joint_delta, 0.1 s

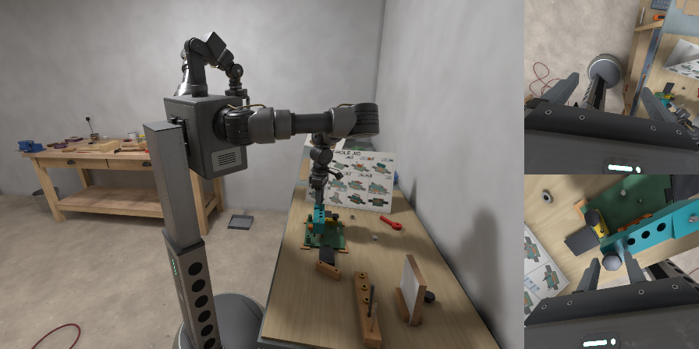R joints 93 41 -116 120 -67 -10 49, 424 -279 148, 0 0 -100, -89 -46 0, 43. L joints 148 41 -112 134 -73 43 -144, 359 260 488, 0 0 -100, 57 -82 0, 110. Torso joints 891. Base. Camera -352 -974 691, 52 77 -37, 81 -58 -5

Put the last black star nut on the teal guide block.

R505498493501504501177500 L500500500500500501500500 B500500500
